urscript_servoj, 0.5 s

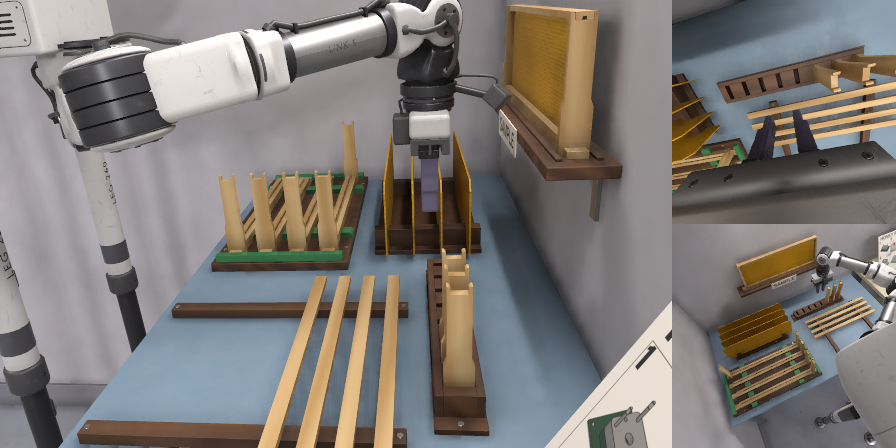R joints 62 99 -82 101 100 -96 40, 735 -95 206, 0 1 -100, -1 -100 -1, 25. Torso joints 647. Base. Camera 714 -818 458, -14 92 -36, 99 12 -7
servoj([1.0830, 1.7222, -1.4365, 1.7541, 1.7496, -1.6702, 0.6973])
rq_move(196)
set_torso([0.647])
set_base([0.000, 0.000, 0.0000])

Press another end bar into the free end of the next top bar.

servoj([1.1346, 1.6919, -1.4573, 1.5951, 1.6956, -1.6781, 0.4812])
set_base([0.000, 0.000, 0.0001])
